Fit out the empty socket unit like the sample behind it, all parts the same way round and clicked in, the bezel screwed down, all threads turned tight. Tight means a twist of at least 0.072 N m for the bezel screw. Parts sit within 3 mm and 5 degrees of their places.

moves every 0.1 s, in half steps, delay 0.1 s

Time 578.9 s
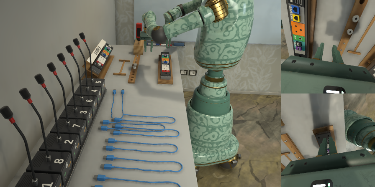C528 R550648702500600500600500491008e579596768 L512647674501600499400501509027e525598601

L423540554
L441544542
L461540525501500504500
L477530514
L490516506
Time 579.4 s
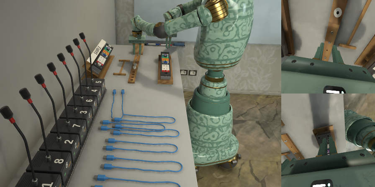C528 R550648702500600500600500491008e579596768 L495657686501600499400501509027e530597622

hold
hold
hold
R500510500 L500516500
R502520499 L500528500
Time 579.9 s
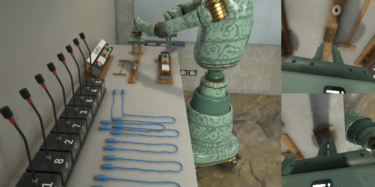C528 R550649702500600500600500491008e579596768 L494658686499600499400499509027e531598624

R502520499 L503532500
R500516500 L500530500
R500514500 L500524500
R502510499 L501514502
R502508499e507514496 L503508500
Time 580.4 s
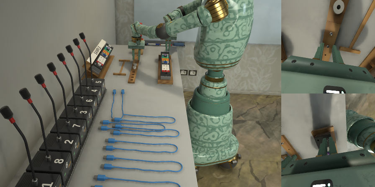C528 R550654702500600500600500491008e581599767 L494666686499600499400500509027e533600626

R502508499e509512498
Re504506499
hold
R500500500
L500500500500500500473
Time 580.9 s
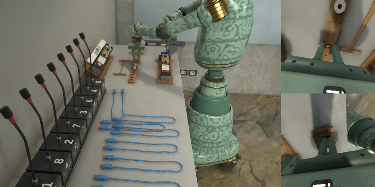C528 R550655702500600500600500491008e582601766 L495667686499600499400499509027e534600626

hold
L500498500
hold
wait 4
R502504499 L502478499
R503508500 L504456492
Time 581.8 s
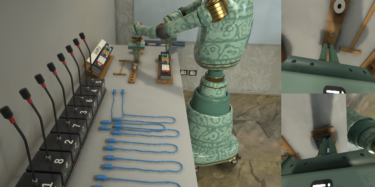C528 R550655702500600500600500491008e582601766 L494667686499600499400500509008e534600627

R503506500 L516442466502500499500
R500502500500500500513 L531438435
L544448409
L552460394
L556472386
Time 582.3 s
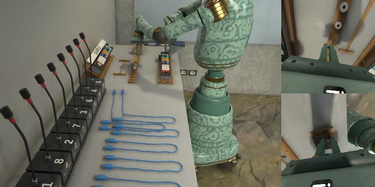C528 R550657702500600500600500491021e582602766 L501652671498600501400498509008e527602599

R500496500 L556480383
R496478501501502502500 L556484383
R486462502501508502506 L557488384
R457466505500534500500 L557494384
R427478506499562498500 L556496383
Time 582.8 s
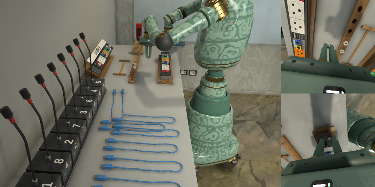C528 R548652702499600500599501489027e580599767 L515647643499600500400499509008e530600572

R408490509500580500500 L554500384
R401496510500586500500 L552504388
R398502509498588501500 L548506402
R400506511500588503500 L540508420
R400512511501588502500 L528510443
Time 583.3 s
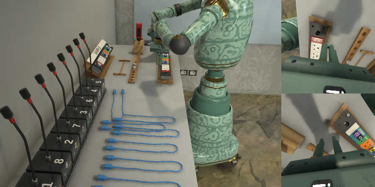C528 R524650704500600499567499426027e570594760 L529648613500600500400500508008e546593542

R402516511501586502500 L518508462
R416520508501576502500 L507506481
R431522508500562503500 L503502495
R450522505500540503500
R465520505501518502500
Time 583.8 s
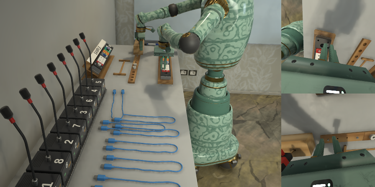C528 R500654706501600499500499400027e560592747 L533650604500600500400500508008e553589535

R484512503501506502500
R496504501
hold
hold
R500514500 L500510500
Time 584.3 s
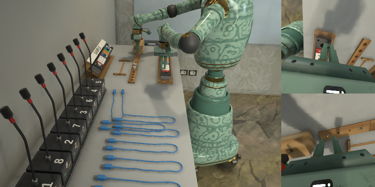C528 R496657707500600500491500400027e558593742 L533650604500600500400500508008e553589535

R498530501 L502520499
R500534500 L502522499
R502530499 L502518499
R502522499 L500514500
R500516500 L500510500
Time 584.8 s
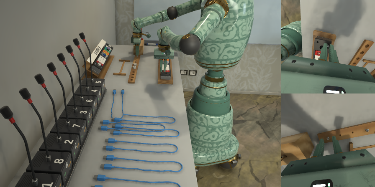C528 R495664707500600500491500400027e559597739 L533654604500600500400500508008e554591535

R500508500 L503508500
L502508499
R501500502
hold
hold
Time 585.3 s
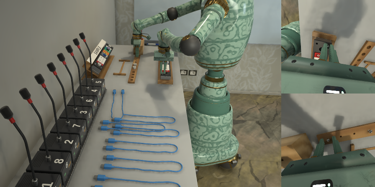C528 R495666707500600500491500400027e559597739 L533656604500600500400500508008e554592535

R502498499500500500473
hold
R500500500
hold
hold
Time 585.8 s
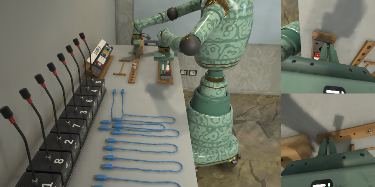C528 R495666707500600500491500400008e559597739 L533656604500600500400500508008e554592535

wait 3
R502476499 L501504502
R504452499500494500500 L498510501
R522440498500466500500
R543438495500438500500 L502502499500500500513
R566444494499420498500
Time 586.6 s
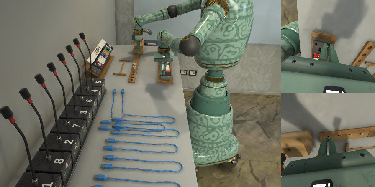C528 R498656707499600500509500400008e559594743 L533658604501600500400501508011e554593535

R580454493499412498500 L501498502
R586468491500410497500
R590478490500412497500 L500496500
R593486490500412497500e536512537 L500480503
R593494490500412497500 L493464514500500500506
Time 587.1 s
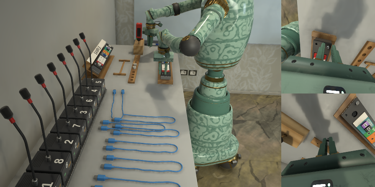C528 R520646704499600500578501438008e568592758 L533657604501600500400501508021e554593535

R582500492500422500500 L475466547
R570508493500436500500 L456478581
R553512495500460497500 L444490602
R536512496500480497500 L441496610e432536609
R519508497 L439498614500500503500e440530615
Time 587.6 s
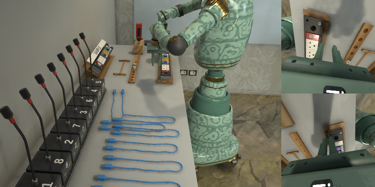C528 R539648703499600500599500489008e576596765 L522651623501600500400501509027e542597549

L439502614
L439506614
L438510612
L439514611
L442516608
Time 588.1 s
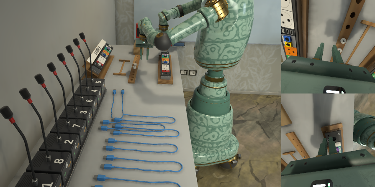C528 R540648702500600500600500491008e577597765 L505652654500600499400501509027e528602582

L449520595
L458522577
L470520551
L480516532
L489510515
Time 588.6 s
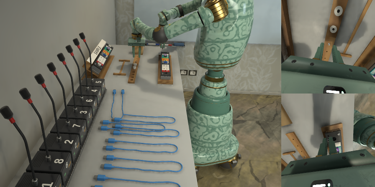C528 R540648702500600500600500491008e577597765 L494657675500600499400500509027e528601610

hold
hold
L502500499
R502500499 L502502499500500500500
R502510499 L500514500
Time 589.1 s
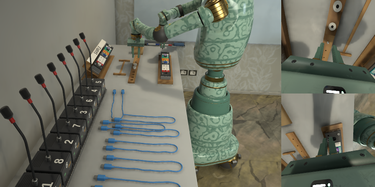C528 R540648702500600500600500491008e577597765 L494658676500600499400500509027e529601612

R502520499 L501526502
R502520499 L503532500
R502518499 L501530502
R500514500 L501522502
R500510500 L502514499
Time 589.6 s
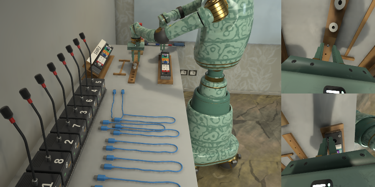C528 R540653702500600500600500491008e578599764 L494666676500600499400500509027e530603614

R502508499 L502508499
R502508499
L500500500
hold
hold
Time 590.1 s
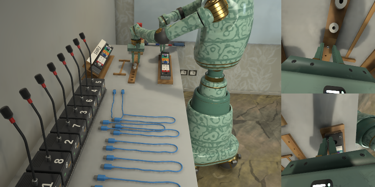C528 R540655702500600500600500491008e578601764 L494667676500600499400500509027e531604614

L502500499500500500473
hold
hold
L500498500
hold
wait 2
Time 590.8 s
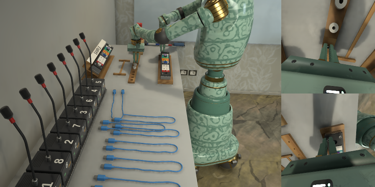C528 R540655702500600500600500491008e578601764 L494667676500600499400500509008e531604614

hold
R502504499 L502478499
R502510499 L505452496
L523428484500504500500
R500502500500500500513 L546418467499506498500
R500500500500500500500 L569424448500508497500
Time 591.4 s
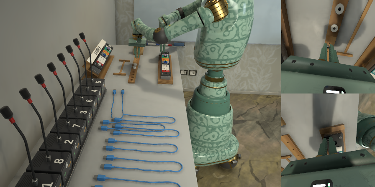C528 R540657702500600500600500491011e579602763 L497656674499600500401499510008e529602610

L587438435500510497500
L600454427499510498500
R502496499 L605466423497510497500
R498478501 L605480423499510496500e506488420
R487458500500504500516 L603488424499508496500e512496427
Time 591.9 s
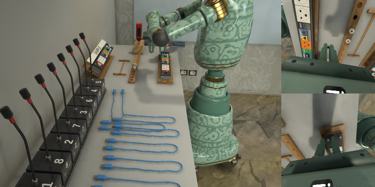C528 R540656702500600500600500491021e579602763 L521642655498600501402498519008e526598585

R452456501500520500500 L594498432497508497500e515498440
R412464504500538500500 L577506443497506497500e516502453
R385476505500550500500 L553510461
R376490505500552500500e448488444 L535512476499502498500
R389502504501546502500 L519508489
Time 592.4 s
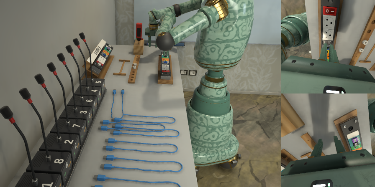C528 R516647703501600499591499458037e566594755 L541643640500600500403500524008e530598569

R409512503501538502500
R437516503500524503500
R462516501500512503500 L500498500
R481510503
hold
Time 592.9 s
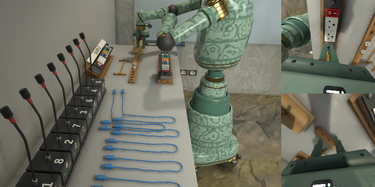C528 R501650704501600499580499441037e560594745 L542643640500600500403500524008e530599569

hold
hold
B500501501
B500508508
B499520519
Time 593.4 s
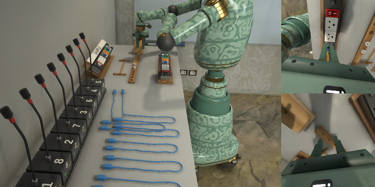C528 R501650703500600499581499441037e560594745 L542643639500600500403500524008e531599568

B497533531
B496540538
B496541539
B497535533
B498524523
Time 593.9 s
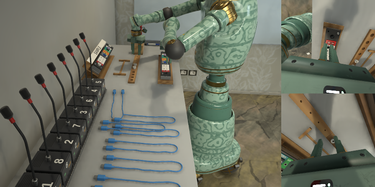C528 R493650668500600500587500451037e548594720 L542643610500600500401500512008e538599541

B499510510
hold
hold
hold
hold
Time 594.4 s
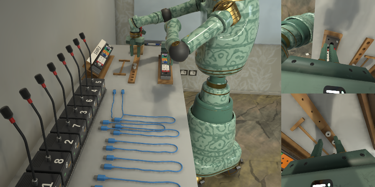C528 R492650661500600499589500454037e544594711 L542643604500600499400500509008e542599532

hold
hold
hold
hold
hold
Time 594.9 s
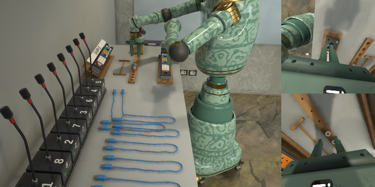C528 R492650661500600499589500454037e544594711 L542643604500600500400500509008e542599532

R500514500 L502514499
R500528500 L503528500
R502528499 L502530499
R502520499 L500524500
R502512499 L500512500
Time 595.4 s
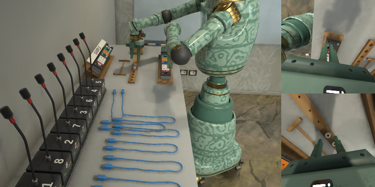C528 R491655661500600499589499454037e544596710 L543648604500600500400500509008e544602532

hold
hold
hold
R500512503501500502500 L500510500500498500500
R500524503 L499520498
R500528500 L499520498
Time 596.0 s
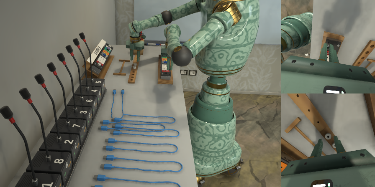C528 R491658661500600500589500454037e545598709 L542651604500600500400500508008e545604531

R500528500 L500516497
R501522502 L502512499
R501514502 L501510502
L501510502
L500508500
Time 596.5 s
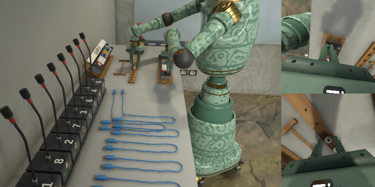C528 R491664661500600500589500454037e546601708 L542655603500600500400500508008e548607531

R500500500 L500504500
hold
hold
R502498499500500500463
hold
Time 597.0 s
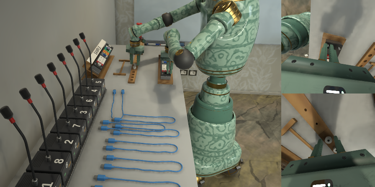C528 R491665661500600500589500454037e546601708 L542656604500600500400500508008e548607531

hold
hold
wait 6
R501478502 L500504500
R507456505500498500500 L500510500
R532442523500492500500
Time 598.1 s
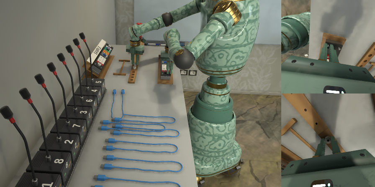C528 R491663661500600500589500454020e546600708 L542656603500600500400500508008e548607531

R562438542500486500500 L501502502500500500513
R588450559499480498500 L501498502
R602464569500478497500
R607478572500476497500
R610486572500476497500 L500496500
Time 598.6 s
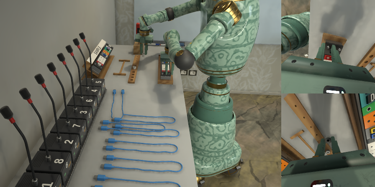C528 R508649673498600500594502466020e554595730 L542658604500600500400500508021e549608531

R608492573500476497500 L497480503
R606498570502478496500 L489464509500498500516e479484512
R594506562500480497500 L461466535500492500500e467484538
R578510552500484497500 L431476561500486500500e456486566
R553512539500490497500 L411486577500480500500e456490584
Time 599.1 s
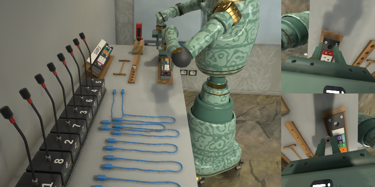C528 R536647691499600500599501487020e576591753 L538652607500600500400500506037e544605535

R533512524 L404496585500478500500e462494595
R516506510 L403502587501476502500e470496601
R507502502 L402506585501476502500e478496605
L403512584500478503500
L407516583500478503500
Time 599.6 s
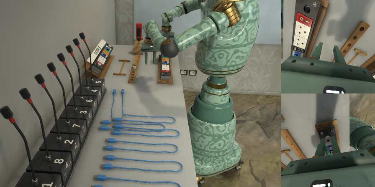C528 R545650697500600500600500491020e585589757 L510651632501600499401501483037e534602567

L420520572503480503500
L432520559503484503500
L452520540
L469516526501496504500
L483510511
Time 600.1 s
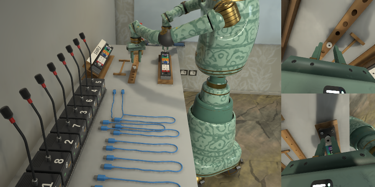C528 R545650697500600500600500491020e585589757 L493656647501600499405501470037e534598588

hold
hold
hold
R500506500
R500512500
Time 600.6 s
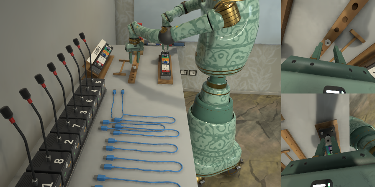C528 R545650697500600500600500491020e585589757 L491657649500600499405499469037e535597591

R502512499
R502508499
R502508499
R500508500
R500508500
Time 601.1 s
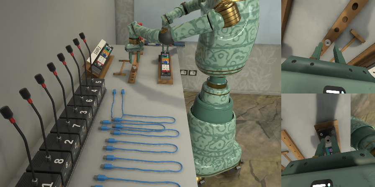C528 R545653697500600500600500491020e585590757 L491657648499600499405499470037e535597591

R500508500
R503510500
R503508500
R500504500
hold
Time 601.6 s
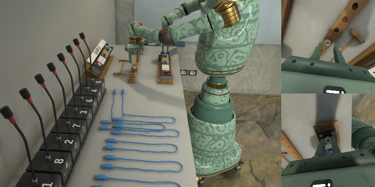C528 R545655697500600500600500491020e585592757 L491657648499600499405499469037e535597591

hold
R500504500
R500510500
R500514500
R500520500
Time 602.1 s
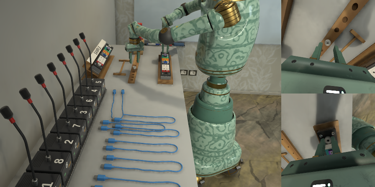C528 R545656697499600500600501491020e585592756 L491657648499600499405499470037e535597591

R501524502
R500524500
R500514500
R501504502
R501502502
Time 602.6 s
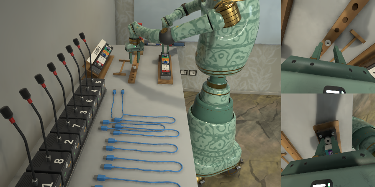C528 R545657697500600500600500491020e585592756 L491657648499600499405499470037e535597591

hold
hold
R500500500
hold
hold
R500498500
R500496500
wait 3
R503498500500500500515 L503512500
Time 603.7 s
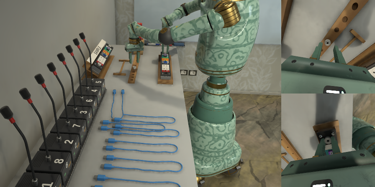C528 R544657697500600500600500491020e585592756 L491657649500600499405499469037e535597591

L504526502
L503530500
R500496500 L500528500
R500478500 L500522500
R500456500498500501533 L503514500
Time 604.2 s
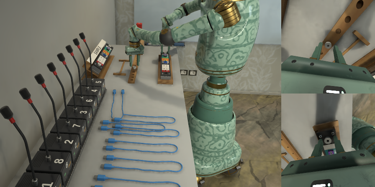C528 R545656697500600500600500491035e585591757 L491664649500600499405499470037e537599593

R495426504496500501500 L503506500
R488402510492500499500 L500502500500500500463
R477390519487500500500
R468386530486500502500
R455392543486500502500
